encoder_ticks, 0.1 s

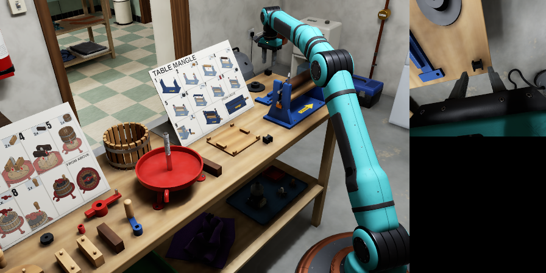R joints 31 41 50 0 89 59, 895 -506 71, 0 0 -100, 100 -1 0, 44. Base. Camera -119 894 765, 61 -57 -55, -70 -71 -4
2403,2511,2615,2047,3061,2720,44,0,0,2048

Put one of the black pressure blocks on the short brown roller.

2403,2508,2658,2047,3022,2721,44,0,0,2048
